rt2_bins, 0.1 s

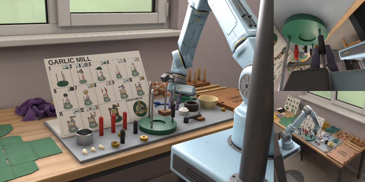R 461 -7 860, -26 43 -87, -85 -53 0, 15. Base. Camera -412 693 1252, 81 -50 -29, -52 -85 1

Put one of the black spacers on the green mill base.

0 128 128 123 128 128 128 219 128 128 128
